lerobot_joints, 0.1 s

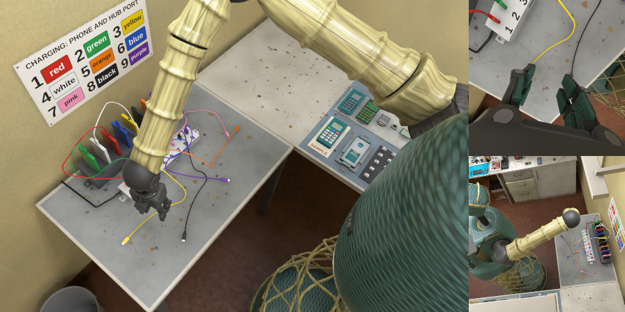R joints 112 8 36 104 -74 -41 -13, 673 -2 140, 1 -6 -100, -100 0 -1, 52. Torso joints 807. Camera 382 350 1117, 11 -52 -84, -94 -32 7
{"j1.pos": 111.9, "j2.pos": 8.4, "j3.pos": 36.0, "j4.pos": 103.7, "j5.pos": -74.4, "j6.pos": -41.4, "j7.pos": -12.8, "grip.pos": 46, "t1.pos": 807.5}

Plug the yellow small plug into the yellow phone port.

{"j1.pos": 108.6, "j2.pos": 4.9, "j3.pos": 36.6, "j4.pos": 95.7, "j5.pos": -68.9, "j6.pos": -43.4, "j7.pos": -6.9, "grip.pos": 46, "t1.pos": 807.3}
